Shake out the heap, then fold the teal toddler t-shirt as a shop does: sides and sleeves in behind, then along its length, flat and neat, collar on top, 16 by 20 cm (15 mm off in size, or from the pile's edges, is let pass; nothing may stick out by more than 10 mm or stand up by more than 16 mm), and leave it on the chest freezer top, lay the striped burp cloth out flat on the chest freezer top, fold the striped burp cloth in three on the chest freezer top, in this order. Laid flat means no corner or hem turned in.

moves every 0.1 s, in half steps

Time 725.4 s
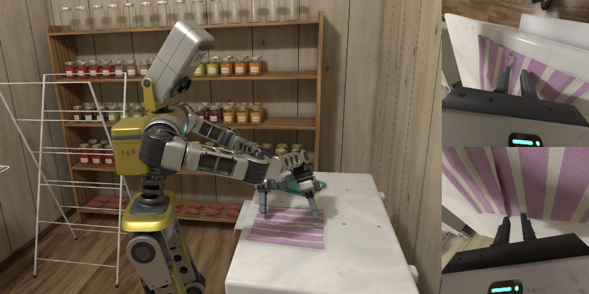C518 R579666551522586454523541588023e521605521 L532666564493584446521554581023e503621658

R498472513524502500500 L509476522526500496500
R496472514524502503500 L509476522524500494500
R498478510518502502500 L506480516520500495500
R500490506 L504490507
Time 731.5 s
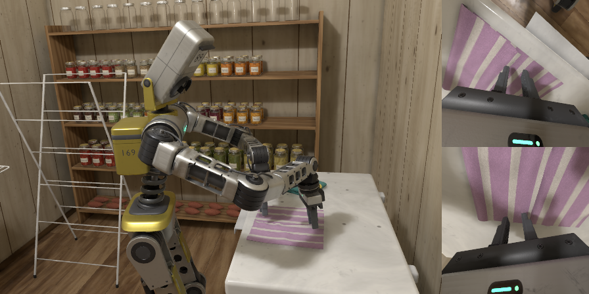C518 R572665537513599498489504599027e516608484 L534664562505600493482508598027e517614637

R482496495499472501500 L531496531497462503500
R480496496499472501500 L531496531497462503500
R480498496497472500500 L531494531497462503500
R480498496497472500500 L529494533497462503500
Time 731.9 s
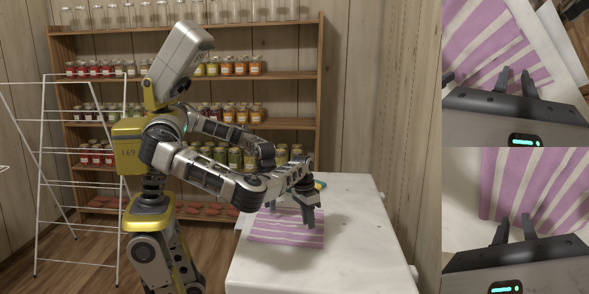C518 R568665536513599499468505595027e515608481 L540663569505600492455510589027e515614642

R480496496499472501500 L529496533497462503500
R482496495499472501500 L531496531497462503500
R482498495499472501500 L531494531497462503500e492506515
R480498496499472501500 L531494531497462503500
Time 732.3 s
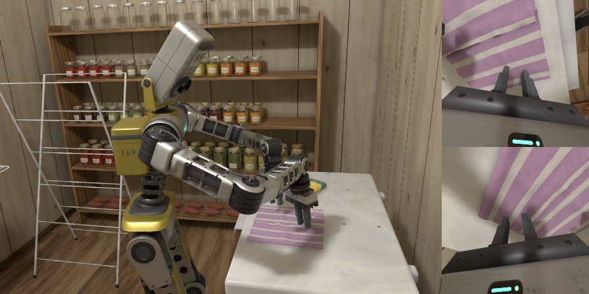C518 R564664535513599500449506586027e514607477 L547662575505599491432510573027e514614646

R480496496499472501500 L531496531497462503500
R480496496499472501500 L531494531497462503500
R479498495497472503500 L531496531497462503500
R479498495496472501500 L532496533497462503500
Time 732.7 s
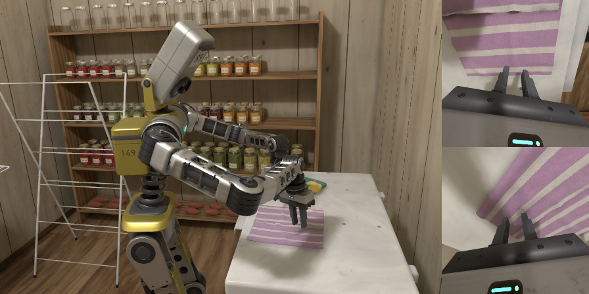C518 R560663534512599502432507573027e512606474 L554661582506599490414510550027e513614649

R482498495497472500500 L531496531497462503500
R482498495499472501500 L530494530497462503500
R480496496499472501500 L531494531497462503500
R480496496499472501500 L531494531497462503500
